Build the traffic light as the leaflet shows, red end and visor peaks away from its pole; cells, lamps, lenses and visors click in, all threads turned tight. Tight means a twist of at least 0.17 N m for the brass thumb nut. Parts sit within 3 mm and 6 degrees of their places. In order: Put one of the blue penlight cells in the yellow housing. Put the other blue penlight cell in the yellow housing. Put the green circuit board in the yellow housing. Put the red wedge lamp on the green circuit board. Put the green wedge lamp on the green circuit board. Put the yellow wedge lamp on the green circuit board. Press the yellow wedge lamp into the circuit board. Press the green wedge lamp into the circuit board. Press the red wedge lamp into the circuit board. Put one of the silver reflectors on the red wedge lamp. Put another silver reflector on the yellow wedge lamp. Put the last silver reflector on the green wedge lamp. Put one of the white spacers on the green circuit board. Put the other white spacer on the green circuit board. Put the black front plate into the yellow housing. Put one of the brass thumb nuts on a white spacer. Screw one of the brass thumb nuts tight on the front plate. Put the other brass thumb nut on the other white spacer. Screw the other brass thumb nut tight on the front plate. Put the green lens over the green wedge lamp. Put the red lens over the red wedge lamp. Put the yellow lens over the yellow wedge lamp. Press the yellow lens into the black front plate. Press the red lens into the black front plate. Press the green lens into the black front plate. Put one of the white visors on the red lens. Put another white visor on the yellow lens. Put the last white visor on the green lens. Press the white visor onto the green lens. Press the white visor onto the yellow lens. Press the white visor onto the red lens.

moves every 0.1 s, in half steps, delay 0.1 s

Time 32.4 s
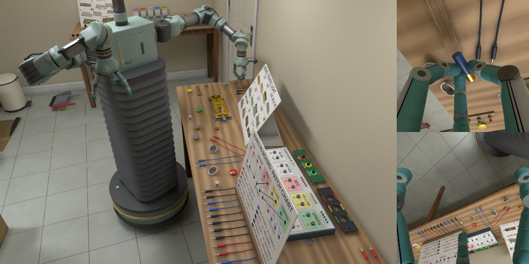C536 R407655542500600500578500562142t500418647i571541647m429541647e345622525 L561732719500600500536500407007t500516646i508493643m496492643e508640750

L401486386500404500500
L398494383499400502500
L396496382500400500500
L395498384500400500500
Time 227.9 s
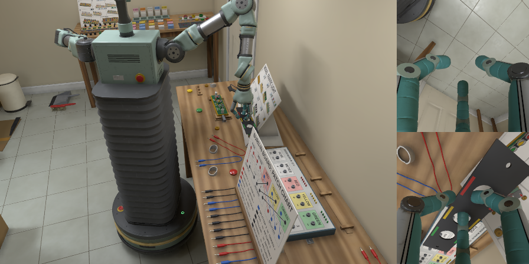C536 R548713574500600500599500515025t500480646i517510646m481511646e547591605 L362736727500600500401500514041t500529647i525486646m475486646e306649694

Re477478447
hold
hold
hold
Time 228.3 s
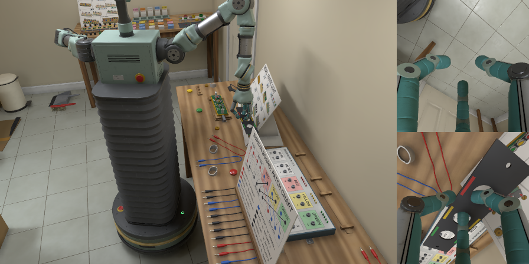C536 R548713574500600500599500515025t500480646i517510646m481511646e544587595 L362736727500600500401500514041t500529646i525486646m475486646e306649694

hold
hold
Re496496492
Re492494481
Re486492472
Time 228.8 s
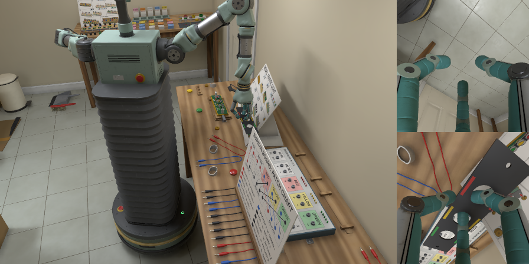C536 R548713574500600500599500515025t500480646i517510646m481511646e543587595 L362736727500600500401500514041t500529647i525486646m475486646e306649694

R498498509e486490472
R495500529e486490476
R492502560e485490471
R488506587500498500500e478496440
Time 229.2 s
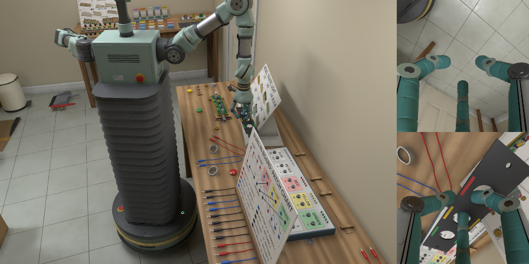C536 R548713575500600500599500515025t500480646i517510646m481511646e541586590 L362736727500600500401500514041t500529647i525486646m475486646e306649694

R484506609e480508424
R484506619500496500500e491522433
R485506625e511534463
R486506626m510498496e527538498
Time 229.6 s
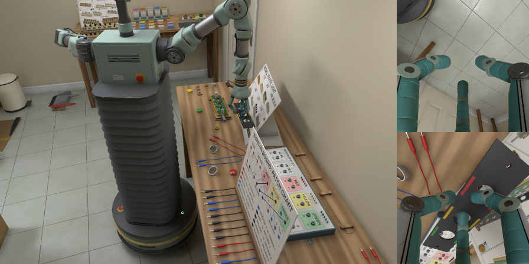C536 R546714590500600500599500515025t500480646i517510646m481511646e539586581 L362736727500600500401500514041t500529646i525486646m475486646e306649694

R485508627500498500500e540542523
R487508629e545544540
R484508626500498500500e548548549
R484508626m509497496
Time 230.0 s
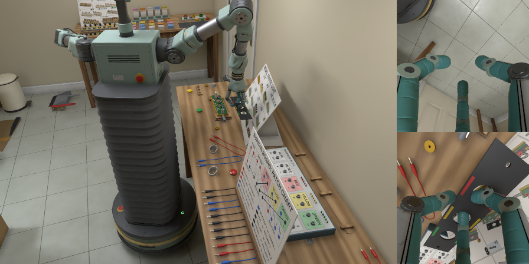C536 R544716610500600500599500517025t500480646i517510646m482511646e543592582 L362736727499600500401500514041t500529646i525486646m475486646e306649694

R480506624
R480506621503498500500
R478506617
R477506616m509497497
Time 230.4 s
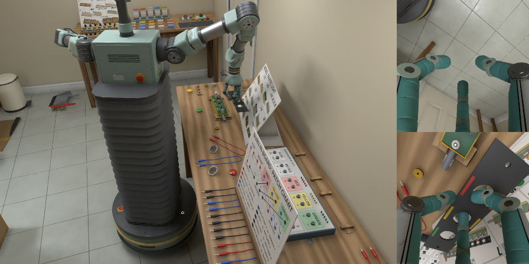C536 R542718629500600499599500517025t500480646i517510646m482511646e550600591 L362736727499600500401499514041t500529647i525486646m475486646e306649694

R476506613
R475506612e540598546
R473506610500500500500m510496496e540616543
R472506612e538646539
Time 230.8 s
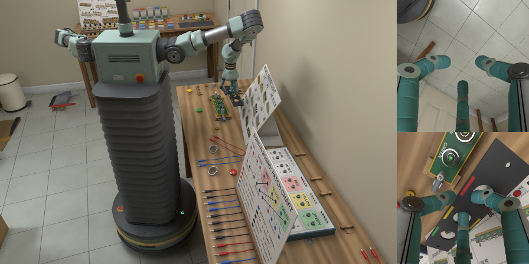C536 R538719646500600500598500518025t500480646i517510646m482511646e556611599 L362736727499600500401499514041t500529646i525486646m475486646e306649694

R472514605e530682536
R473530590501500498500
R475546569502500497500
R478554549
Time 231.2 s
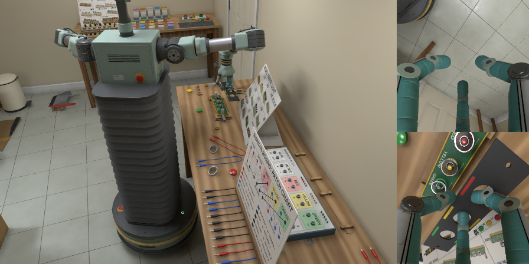C536 R534722663499600499598501518025t500480646i517510646m482511646e562634605 L362736727500600500401500514041t500529646i525486646m475486646e306649694

R481550531
R487532517502500497500
R491516508
R496504502
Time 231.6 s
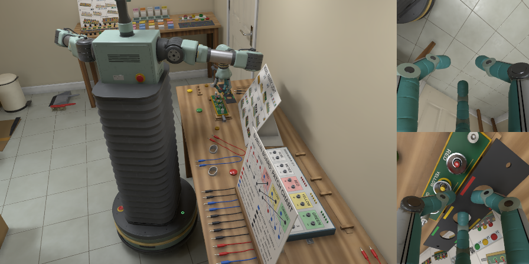C536 R531729670500600500598500518025t500480646i517510646m482511646e560658607 L362736727499600500401499514041t500529647i525486646m475486646e306649694

hold
hold
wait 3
R501498496
hold
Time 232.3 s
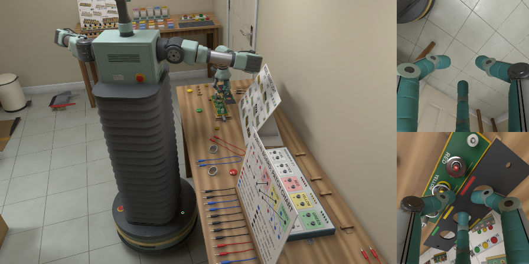C536 R531730670501600501598499518025t500480646i517510646m482511646e560659607 L362736727500600500401500514041t500529646i525486646m475486646e306649694

hold
hold
R485502496498500499500
R469508494
R450516492496502499500
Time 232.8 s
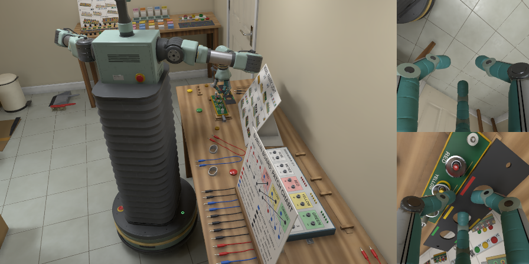C536 R531731670501600501598499518025t500480646i517510646m482511646e560659607 L362736727500600500401500514041t500529647i525486646m475486646e306649694

R440520492496502499500
R445520493496502499500
R455520493
R472520494
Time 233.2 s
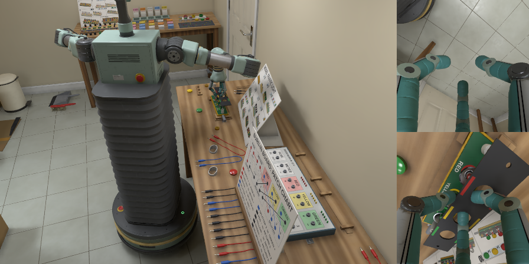C536 R523734669502600498599499517025t500480646i517510646m482511646e558667610 L362736727500600500401500514041t500529647i525486646m475486646e306649694

R485522496
R494524498i491498497
R497524498
hold
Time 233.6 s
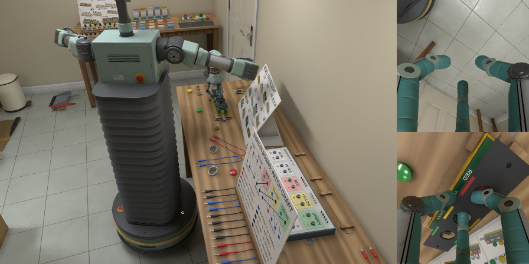C536 R520737669502600498599498517025t500480646i517510646m482511646e557671611 L362736727500600500401500514041t500529646i525486646m475486646e306649694

R500508497
Ri491497496
hold
hold
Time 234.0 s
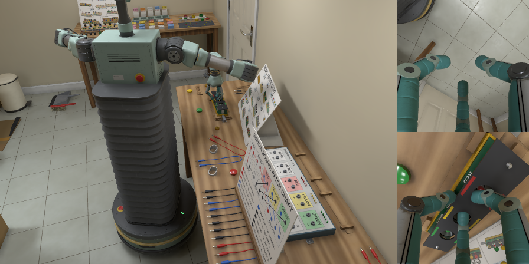C536 R520740669502600498599499517025t500480646i517511647m482511646e556673611 L362736727500600500401500514041t500529646i525486646m475486646e306649694

hold
Rt500502499i494498497m507498497
Rt500501500i498499499m503499499
Rt500499500i501500500m499500500
Rt500498500i501501500m498501500
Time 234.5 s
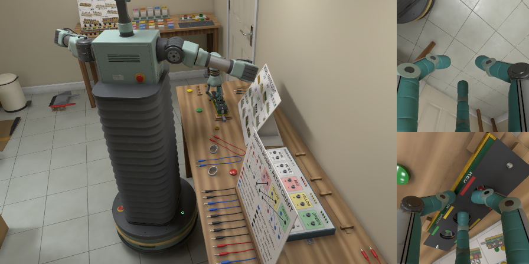C536 R520740669502600498599499517026t500480646i518511646m481511647e556673611 L362736727500600500401500514041t500529646i525486646m475486646e306649694

Rt500497500i502502500m497502500
Rt500497500i502502500
hold
Ri502501500m498501500
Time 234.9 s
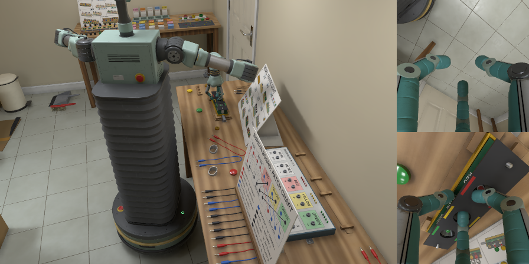C536 R520740669502600498599499517031t500477646i519512646m479512646e556673611 L362736727500600500401500514041t500529646i525486646m475486646e306649694

Ri502501500m498501500
hold
Ri502501501
R498496499
R498494499i502501501m498501501
R498490499
R500488497m500500501
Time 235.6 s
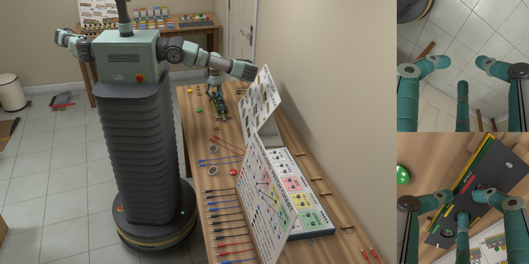C536 R520739669502600498599498517034t500476646i521513646m477513646e556673611 L362736727500600500401500514041t500529646i525486646m475486646e306649694

R500482497m501499500
R500474497
R501464498t500499501
R500456500
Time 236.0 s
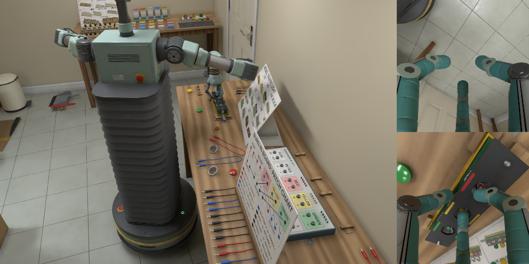C536 R520737669502600498599499517035t500476646i522513647m477513647e557671611 L362736727500600500401500514041t500529646i525486646m475486646e306649694

R498452499
R498452499
R500464497
hold
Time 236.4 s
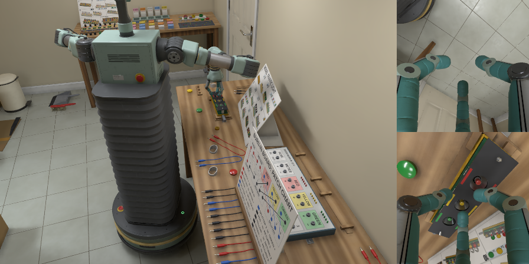C536 R520731669502600498599498517035t500475647i522513647m478513647e558667612 L362736727500600500401500514041t500529646i525486646m475486646e306649694

hold
R500494497
hold
hold
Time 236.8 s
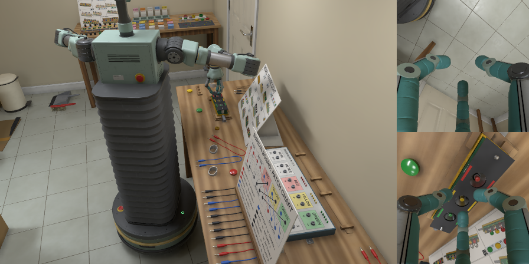C536 R520728669502600498599499517035t500475647i522513647m478513647e558665612 L362736727500600500401500514041t500529647i525486646m475486646e306649694

hold
hold
R498498499
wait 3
L489496484500494500500
L482494468500486500500
L466492443500474500500
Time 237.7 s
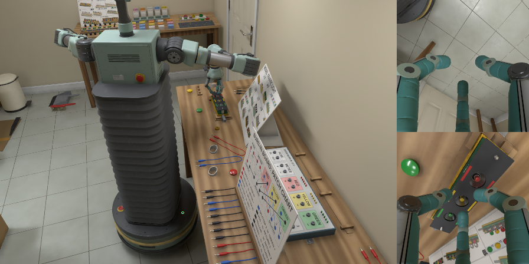C536 R520728669502600498599499517035t500475647i522513647m478513647e558665612 L361736727499600500401499513041t500529646i525486646m475486646e306649694

L455490425500464500500
L446490413500458500500
L446488410500456500500
L451490422501462498500
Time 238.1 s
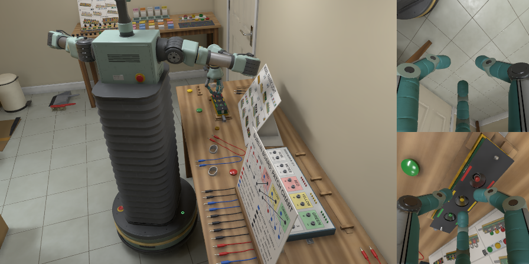C536 R520728669502600498599499517035t500475647i522513647m478513647e558665612 L355735716499600500400499495041t500529646i525486646m475486646e299649687

L462492438500470500500
L476494459498480499500
hold
hold
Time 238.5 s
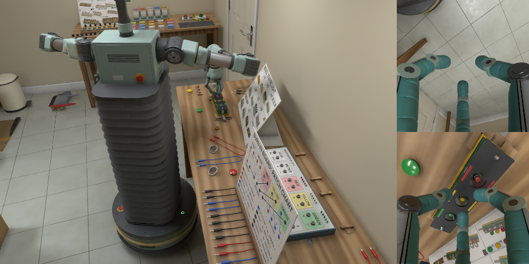C536 R520728669502600498599498517035t500475647i522513647m478513647e558665612 L349734707500600500402500479041t500529646i525486646m475486646e291649678

hold
hold
hold
L498498499 B498501495
B495503485
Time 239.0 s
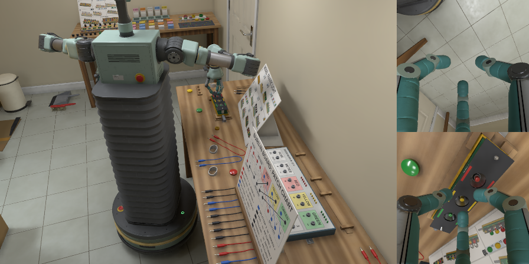C536 R520728669502600498599499517035t500475647i522513647m478513647e558665612 L349734706500600499402500478041t500529646i525486646m475486646e290649677

B491505473
B487508463
R498496496 B483510453
B480512444
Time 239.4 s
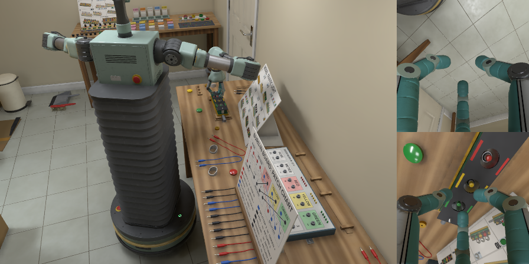C536 R522729657502600497600499509035t500475647i522513647m478513647e556665600 L354734708500600499401500486041t500529647i525486646m475486646e293649682

B477513435
L498498499 B475515428
B473517422
B472518418
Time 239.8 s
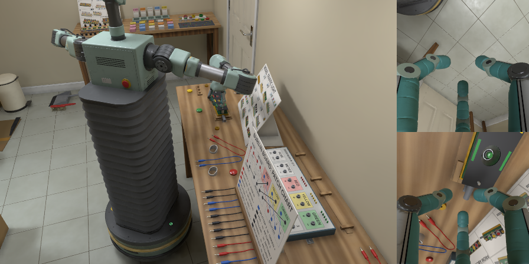C536 R523728628501600497600499490035t500475647i522513647m478513647e547665568 L367734709500600499400500504041t500529647i525486646m475486646e301649694

B471519415
B471519413
B470519413
B471518415
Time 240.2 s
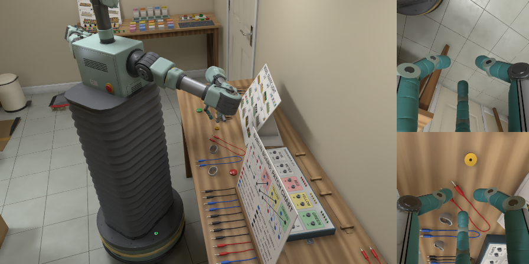C536 R515728591500600497594499467035t500475647i522513647m478513647e525665528 L384734707500600500404500528041t500529646i525486646m475486646e316649708

B472517419
B474516423
B476515429
B478514437
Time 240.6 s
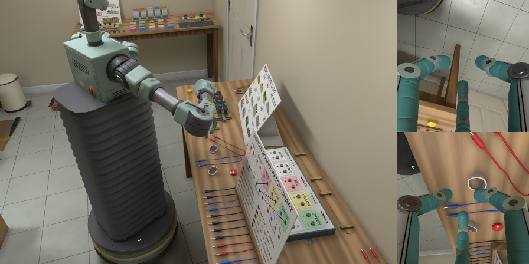C536 R501728559500600497585499447035t500475647i522513647m478513647e496666495 L399734701500600500413500549041t500529647i525486646m475486646e333649718

B481512446
B484509455
B488507465
B491505476
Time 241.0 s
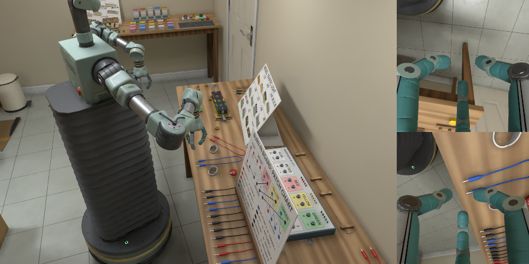C536 R488728541500600497576498435035t500475647i522513647m478513647e471666477 L407734697500600500421500561041t500529646i525486646m475486646e347649723

B495503487
B499500493
B503498490
B506497480
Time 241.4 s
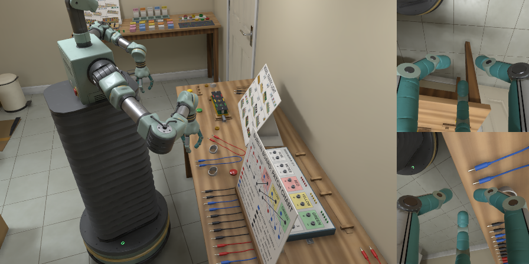C536 R484728537500600497573498432035t500475647i522513647m478513647e463666472 L410734695500600500423500564041t500529647i525486646m475486646e351649724

B509496468
B511494457
B513493447
B515492439
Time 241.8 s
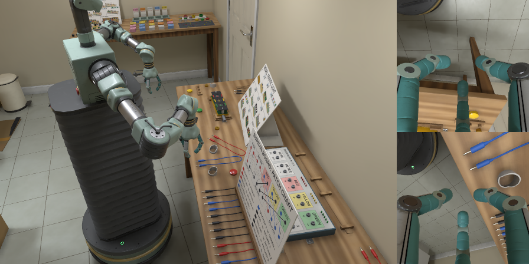C536 R484728526499600497567498425035t500475647i522513647m478513647e458666465 L425734691500600499430500571041t500529647i525486646m475486646e366649725

B518491432
B519489425
B520488420
B521488416
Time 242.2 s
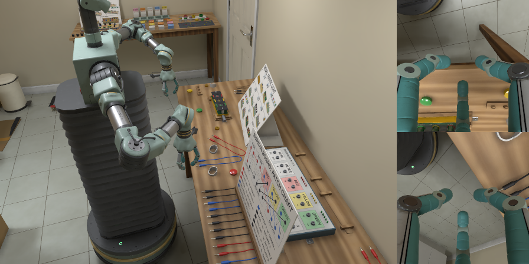C536 R479728505499600497551498414035t500475647i522513647m478513647e443666451 L453734679500600500445500583041t500529647i525486646m475486646e400649724

L497496498501500498500 B522488414
B521487413
B521487414
B521488416
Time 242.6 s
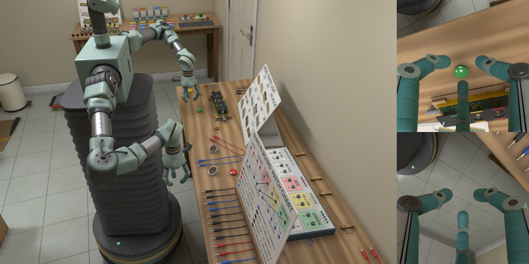C536 R468728481498600498529498404035t500475647i522513647m478513647e419665437 L484734656500600500466500594041t500529647i525486646m475486646e443649712

B520489420
B519489425
B517490432
B515491439
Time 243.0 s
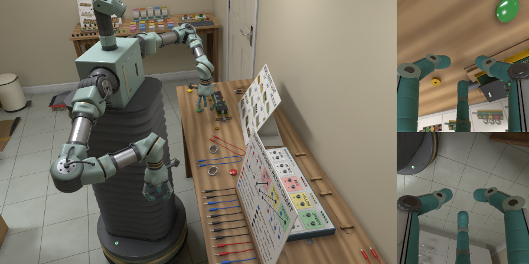C536 R453728462498600498507499400035t500475647i522513647m478513647e395665430 L507734629500600500488500599041t500529646i525486646m475486646e479649693

B513493448
B511494457
B509496468
B506497478
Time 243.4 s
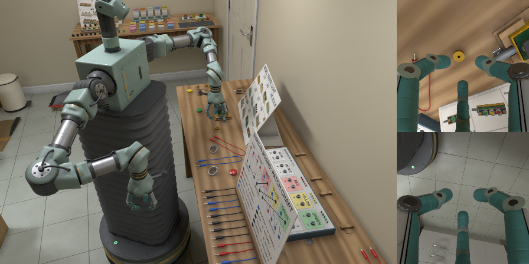C536 R441728451497600499493499400035t500475647i522513647m478513647e378665428 L518734609500600500502500600041t500529646i525486646m475486646e502649675

B503499489
hold
hold
hold
